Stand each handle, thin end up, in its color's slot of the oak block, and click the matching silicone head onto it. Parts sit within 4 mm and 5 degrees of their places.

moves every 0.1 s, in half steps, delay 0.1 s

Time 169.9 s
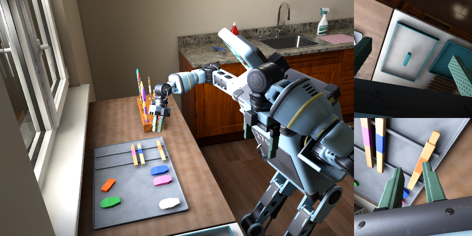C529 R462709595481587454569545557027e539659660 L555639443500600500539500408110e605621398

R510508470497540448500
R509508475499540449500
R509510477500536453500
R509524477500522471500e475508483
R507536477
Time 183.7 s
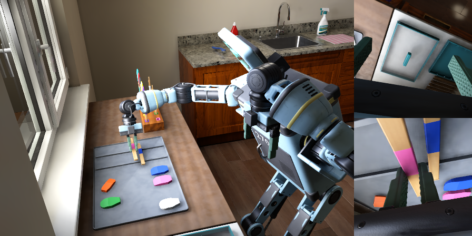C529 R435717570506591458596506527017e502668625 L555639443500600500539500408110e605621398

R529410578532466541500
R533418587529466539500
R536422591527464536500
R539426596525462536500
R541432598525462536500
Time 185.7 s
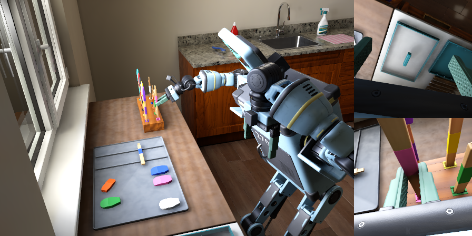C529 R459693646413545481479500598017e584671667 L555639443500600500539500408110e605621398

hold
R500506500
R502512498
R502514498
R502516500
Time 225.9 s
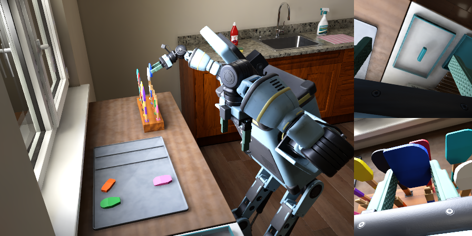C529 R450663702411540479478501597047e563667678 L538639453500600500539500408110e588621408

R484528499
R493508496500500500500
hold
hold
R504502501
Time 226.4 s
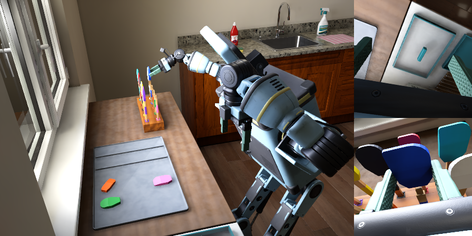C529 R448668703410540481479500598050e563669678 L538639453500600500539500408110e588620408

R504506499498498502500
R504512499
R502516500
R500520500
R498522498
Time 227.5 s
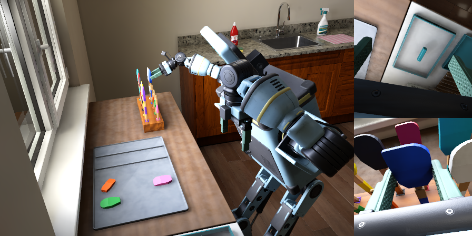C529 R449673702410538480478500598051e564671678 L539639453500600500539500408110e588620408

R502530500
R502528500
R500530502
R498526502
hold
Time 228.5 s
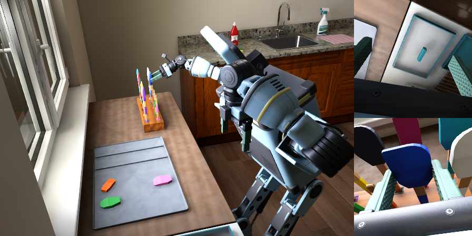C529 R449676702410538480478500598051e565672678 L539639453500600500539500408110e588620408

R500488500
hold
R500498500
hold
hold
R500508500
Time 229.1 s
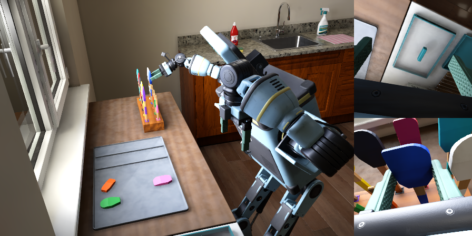C529 R449675702410539480478500598051e564671678 L538639453500600500539500408110e588620408

R500516500e500512498
R500512500e500512498
hold
hold
R500504500
R500504500500500498510
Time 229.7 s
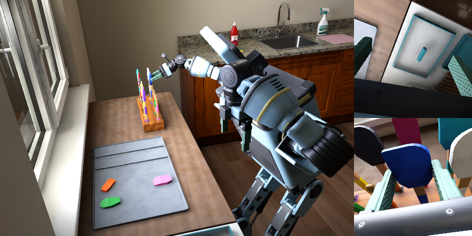C529 R449676702410538480478500598051e565673678 L539639453500600500539500408110e588621408

R500504500500500498509
hold
hold
R504498501
R527488506
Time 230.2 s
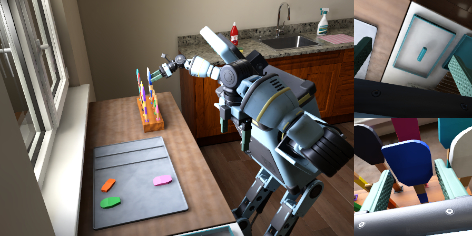C529 R449677702410539480478500598060e565672678 L538639453500600500539500408110e588621408

R551478502496500497500
R553476462483496484500
R541480413468492469500e527466499
R523484382460492459500
R508488373459492453500
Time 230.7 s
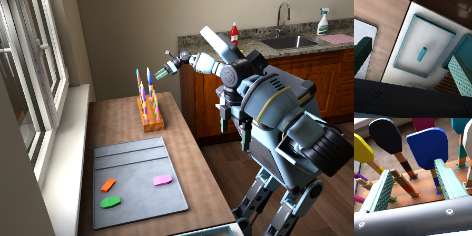C529 R459672694416546472477515596060e572668677 L539639453500600500539500408110e588621408

R501490369458492448500
R497488371458494448500e454460507
R492486372460496449500e440470506
R488486373460496447500e428474503
R482488370462498445500e418478499
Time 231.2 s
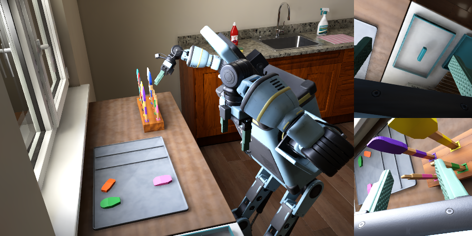C529 R460668660444564447489558581060e564656679 L538639453500600500539500408110e588620408

R476488372466500446500e409488495
R471488373468502446500e404498490
R467490377470506449500e405504484
R462494378474508450500e400516479
R460496381477510452500
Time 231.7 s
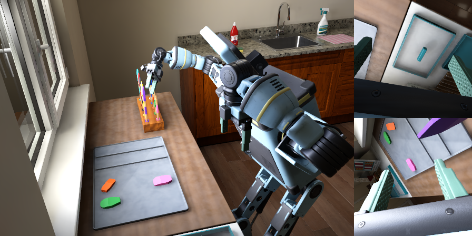C529 R454665625477563426525577559060e539653676 L538639453500600500539500408110e588621408

R454496380483514456500
R451508383487518454500
R449510383491522457500
R447516385494524460500
R446524388498526463500
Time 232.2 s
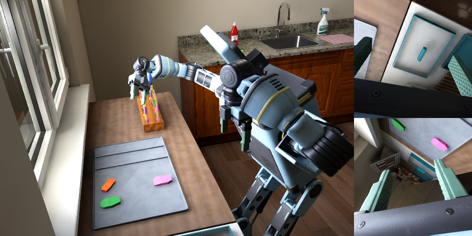C529 R441666593493558419564565541060e513659666 L538639453500600500539500408110e588620408

R447530393503530466500
R446538395509534467500
R448546395511536468500
R452556400515536468500
R455564405518538471500
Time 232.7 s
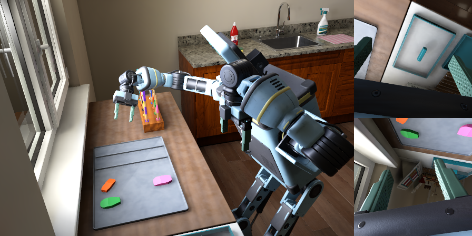C529 R427675563491564423590537521060e493663647 L538639453500600500539500408110e588620408

R458574407522540472500
R463578413526542475500
R471586416528542475500
R478590422529540478500
R484594429529536479500
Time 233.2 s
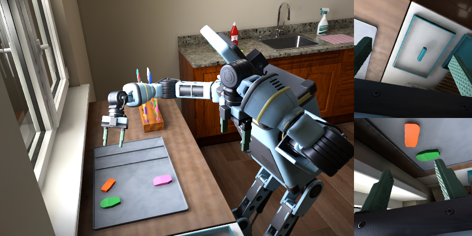C529 R417695537486581442599510490060e479663622 L538639453500600500539500408110e588620408

R486590438526532483500
R491576457517520489500
R493558474
R493532492502502500500
hold
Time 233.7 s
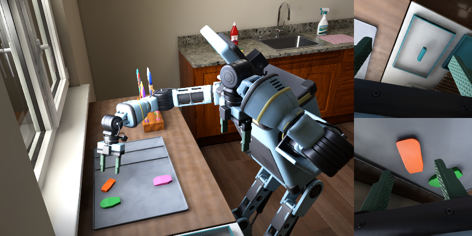C529 R414716522487591461595500469060e475667599 L538639453500600500539500408110e588620408

hold
hold
R500500500500500500486
hold
hold
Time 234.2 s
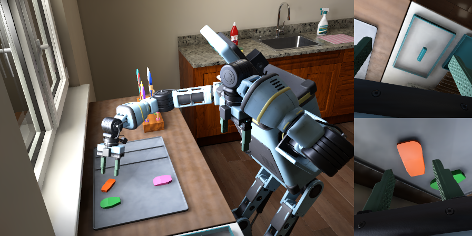C529 R414717522487591461595501469048e475668598 L538639453500600500539500408110e588620408

hold
hold
R498506491
R495512485
R495516483500502500500
R495518485
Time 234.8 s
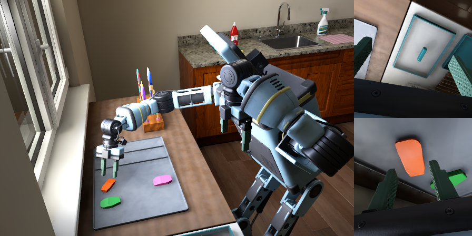C529 R413719520487591461595501469046e475668596 L538639453500600500539500408110e588620408

R495524487
R495530487
R495528487
R496522489
R499516494
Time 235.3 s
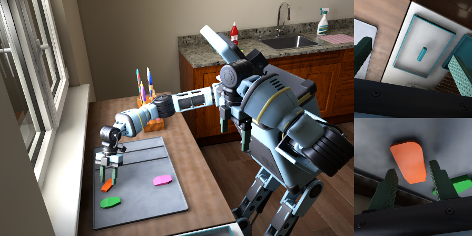C529 R412726516487591461595501468046e476671590 L538639453500600500539500408110e588620408

R499510496
R498504498
hold
hold
R500500500498500500460
R500500500498500500460
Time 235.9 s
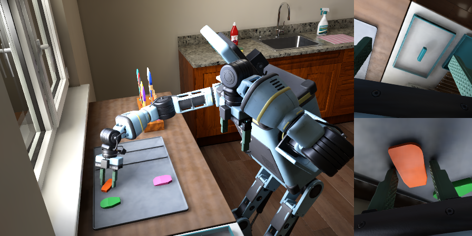C529 R412728515486591461595501468046e476672588 L538639453500600500539500408110e588620408

R500500500500500500460
R500500500500500500490
R500484500500500500490
R500456500500500500490
R507436514499498504500
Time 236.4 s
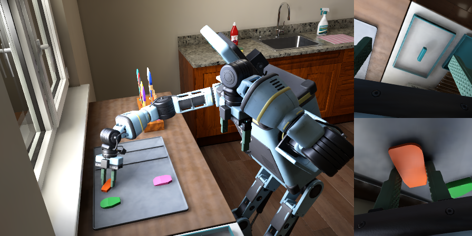C529 R412727515487591461595500468035e476672589 L538639453500600500539500408110e588620408

R523436537496494509500
R531440558493492513500
R538436573492488517500
R544428585491486523500
R545424587491486525500
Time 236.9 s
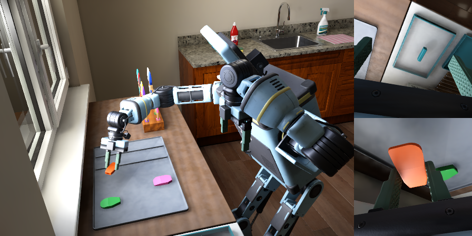C529 R418709526480588456596509474035e476666611 L538639453500600500539500408110e588620408

R543424589493484525500e548474620
R536424589494482527500
R534424589496482528500
R532420591498482530500
R530422592499480533500
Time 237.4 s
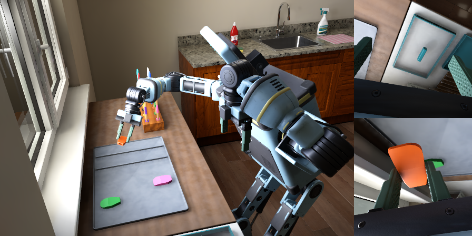C529 R429689551465577447594533486035e490660643 L538639453500600500539500408110e588620408

R527420596501478535500
R523422595505478536500
R521424596508478539500
R518426600512478541500
R515430605516478542500
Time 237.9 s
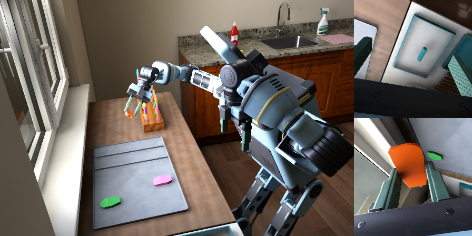C529 R436668577452565441578562505035e510657664 L538639453500600500539500408110e588620408

R514436607522476543500
R513446611527476545500
R511454615533478546500e566512528
R511464615538480545500
R512474617542480544500
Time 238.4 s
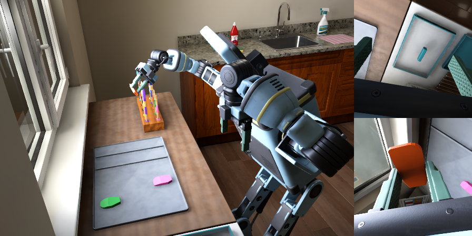C529 R439651607439555443543584534035e531658674 L538639453500600500539500408110e588620408

R515486615546482542500
R517496616549484541500
R519506616551486539500e565520510
R520514617551488537500e560526506
R524524618554490534500e561528503
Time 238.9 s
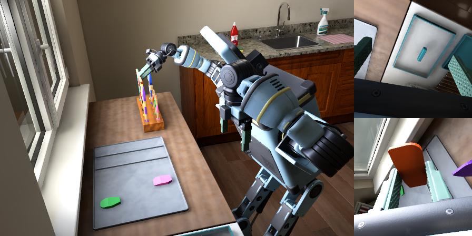C529 R443648639426550455503569572035e548662678 L538639453500600500539500408110e588620408

R528530618555490532500e566530499
R531538617555492530500e566534497
R533536613553494530500e559538492
R534542609550496527500e553544489
R529546596545496522500e544546487
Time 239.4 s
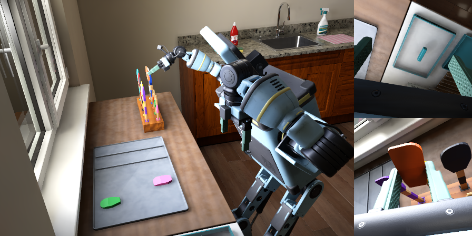C529 R451657671414543473482523596035e565671678 L538639453500600500539500408110e588621408

R507546555528498514500
R488546518
R486528499502500500500
R496508499
hold
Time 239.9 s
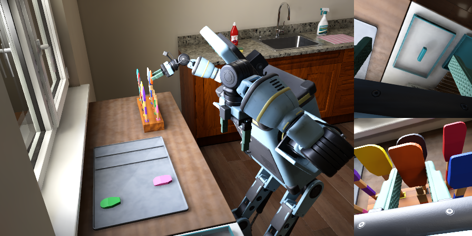C529 R452668684409538481479500598035e570678676 L538639453500600500539500408110e588621408

hold
R502504498500500498500
R502508498
R502512500
R502516500
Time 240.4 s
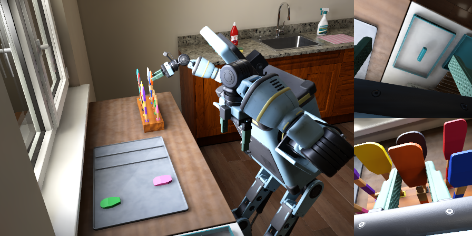C529 R453669684410539481479500598035e571678676 L538639453500600500539500408110e588620408

R500522500
R500522500
R500514500
R500508498498500498500
R500506500
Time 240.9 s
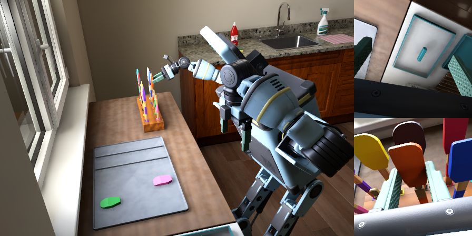C529 R453673684409538481479500598035e572679675 L539639453500600500539500408110e588620408

hold
R500508500
R500516500
R502524498e503512496
R502526498
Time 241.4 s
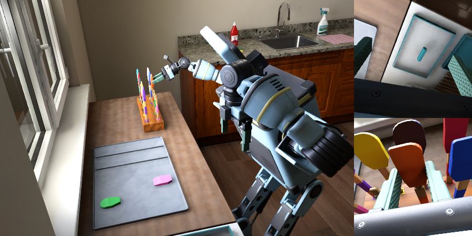C529 R453674684410539481479500598035e573680675 L539639453500600500539500408110e588621408

R502530500
R500530500
R498522502
hold
hold
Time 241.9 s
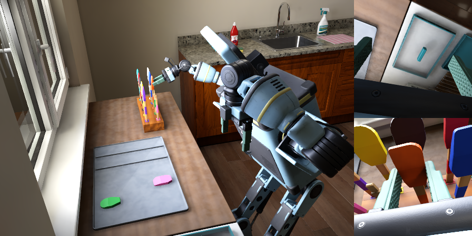C529 R453676684409536481480500598035e573682674 L539639453500600500539500408110e588621408

R498514500
R498504500
R498496500
R500488500
R500488500
hold
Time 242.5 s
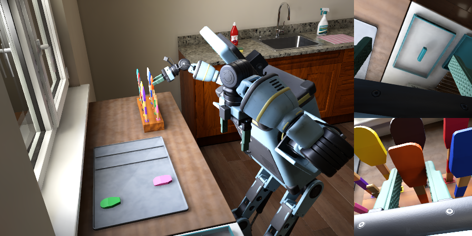C529 R453675684410539481479500598035e573680675 L538639453500600500539500408110e588621408

hold
hold
R500508500
R500516500
hold
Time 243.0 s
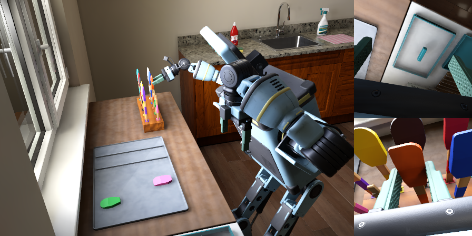C529 R453676684410539481479500598035e573680675 L538639453500600500539500408110e588620408

hold
hold
R500506500500500498529
hold
hold
hold
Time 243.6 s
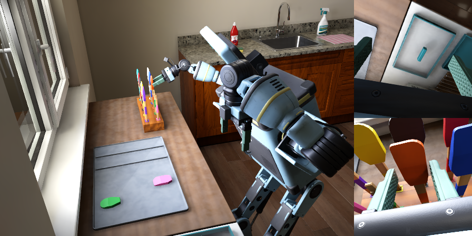C529 R453677684410539481479500598054e573681675 L538639453500600500539500408110e588621408

R504496499
R528488504e518510493
R549478502498498500500
R551476462495492493500
R541478413491486484500e529480498
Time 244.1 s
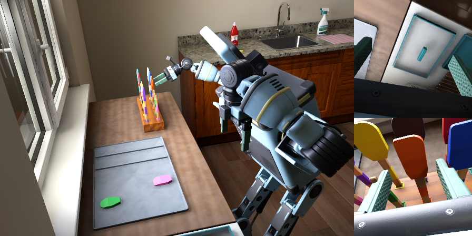C529 R459675684410539481479501598064e577682674 L538639453500600500539500408110e588620408

R527482383490486480500e514472503
R514486374488484477500e494468509
R507490371487484473500e474462515
R503494370488486471500e464458517
R499496369490490469500e449450518
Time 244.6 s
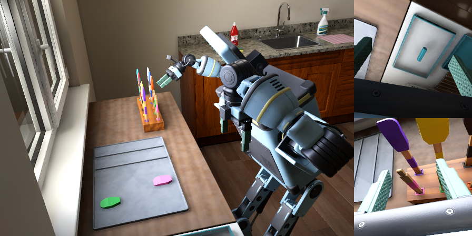C529 R466670655423553465468515594064e578674675 L538639453501600500539500408110e588621408

R492500372491492467500e425450517
R479508375493494464500e397456515
R465514384496498460500e366454505
R448526397503502458500e348460493
R433538408509506459500e334476473
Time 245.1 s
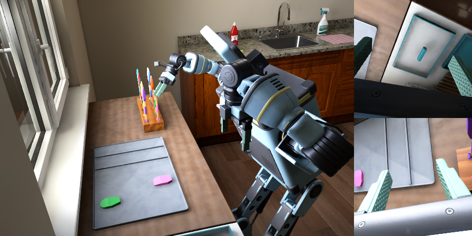C529 R462671620446572457470532590064e554661679 L539639453500600500539500408110e588620408

R423546420514508462500
R418554432518508465500
R413556439518506471500
R413560445519506475500
R412562443521504478500
